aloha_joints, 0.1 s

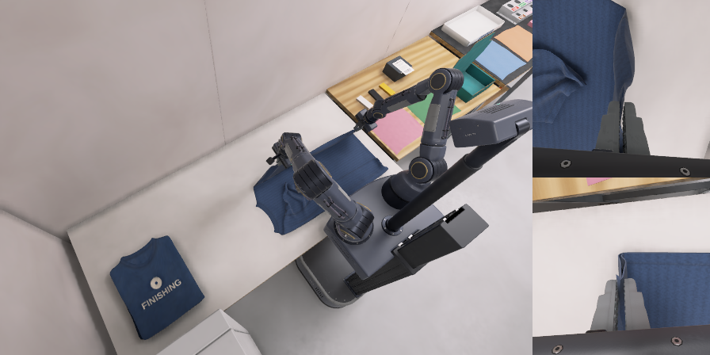R joints 12 36 -2 114 -55 16 -55, 468 -281 83, 27 1 -96, -96 -1 -27, 7. L joints 21 25 25 109 -46 45 -58, 470 239 198, 20 0 -98, 98 0 20, 3. Torso joints 573. Base. Camera -42 714 1355, 37 -29 -88, -56 -83 4
[0.359, 0.435, 0.438, 1.909, -0.794, 0.785, -1.019, 0.03, 0.205, 0.628, -0.042, 1.988, -0.960, 0.282, -0.962, 0.06, 0.573, 0.000, 0.000, 0.000]

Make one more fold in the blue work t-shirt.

[0.374, 0.365, 0.432, 2.025, -0.799, 0.728, -0.994, 0.05, 0.092, 0.618, -0.204, 2.062, -1.064, 0.142, -0.836, 0.07, 0.573, 0.000, 0.000, 0.000]
